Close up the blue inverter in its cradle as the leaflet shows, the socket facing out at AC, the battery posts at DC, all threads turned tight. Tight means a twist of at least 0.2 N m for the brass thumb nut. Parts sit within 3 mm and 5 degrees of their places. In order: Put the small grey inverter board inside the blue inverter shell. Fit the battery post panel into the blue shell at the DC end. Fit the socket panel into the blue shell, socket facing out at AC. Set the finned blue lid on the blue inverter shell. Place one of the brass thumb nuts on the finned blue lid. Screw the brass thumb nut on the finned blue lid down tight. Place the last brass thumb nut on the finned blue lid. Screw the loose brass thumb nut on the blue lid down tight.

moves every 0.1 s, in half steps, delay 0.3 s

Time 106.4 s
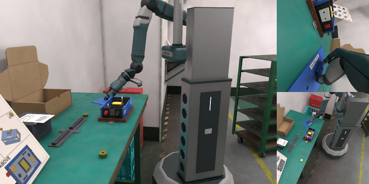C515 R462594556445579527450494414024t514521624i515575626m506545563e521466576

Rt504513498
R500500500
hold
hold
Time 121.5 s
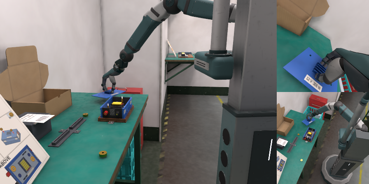C515 R461582557497600496415500553030t515524624i521569625m504569625e545472515

R554430484499502499500
R583456477499504499500
R597478471500504500500
R598492470500504500500
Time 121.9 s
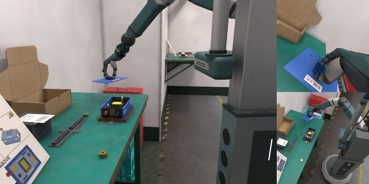C515 R465562556497600497416499554030t515524624i521569625m504569625e552456512

R600500471499504499500
R600502471499506499500
R591500474
R578500478500504497500
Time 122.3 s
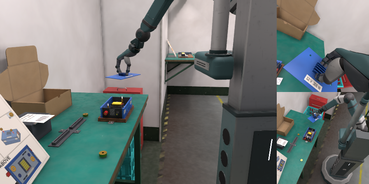C515 R486558550496600497418499557030t515524624i521569625m504569625e562441508

R561500483499504499500
R541500488
R523500495
R509500497499500499500
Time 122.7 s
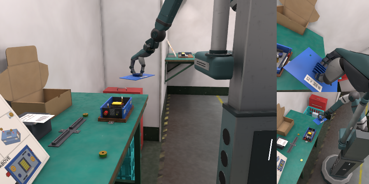C515 R504558544497600497420499560030t515524624i521569625m504569625e571432506

hold
hold
B500500501
B502500508
